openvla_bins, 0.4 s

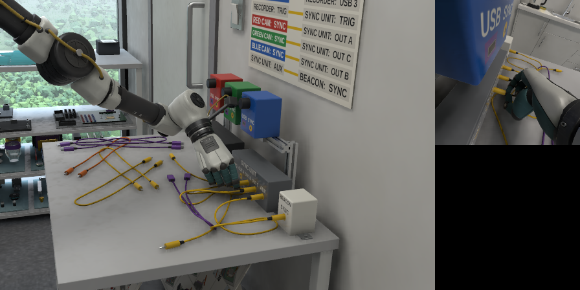R 40 101 1207, 36 86 36, 26 27 -93, 0, tips 14 41 106, 19 54 108, 6 45 62, -10 43 56, -22 42 51. Base. Camera 494, 3 -95 -31

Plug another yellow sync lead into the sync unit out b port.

121 134 125 128 128 128 0 128 128 128 128 128 128 128 128 128 128 128 128 128 128 128 128 128 128
